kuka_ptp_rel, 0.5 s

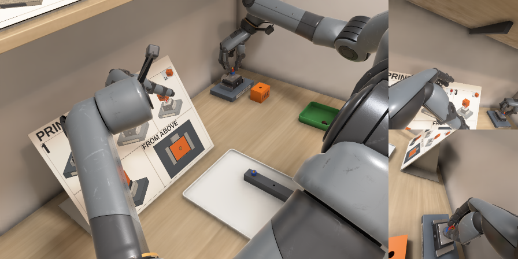R joints 36 34 -1 59 62 -77 -56, 662 -376 96, 0 0 -100, 66 75 0, 7, tips 17 35 124, 24 58 125, 6 58 125, -13 40 66. L joints 13 51 -9 114 -112 44 -126, 558 106 308, 16 -81 -56, -99 -16 -5, 96, tips 17 13 122, 29 -106 123, 6 -107 125, -18 -107 121. Torso joints 721. Base. Camera 56 504 684, 53 -57 -63, -77 -63 -7

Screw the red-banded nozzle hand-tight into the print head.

R: PTP_REL {A1 -8.29, A2 -2.56, A3 0.96, A4 13.32, A5 -13.27, A6 7.45, A7 25.86}
R: GRIP(0.0)
R: SET_thumb({thumb_x 1.3, thumb_y 19.5, thumb_z -7.8})
R: SET_index({index_x -1.2, index_y -9.0, index_z -3.6})
R: SET_middle({middle_x 0.0, middle_y -9.7, middle_z -4.6})
R: SET_ring({ring_x 0.1, ring_y 0.0, ring_z -5.3})
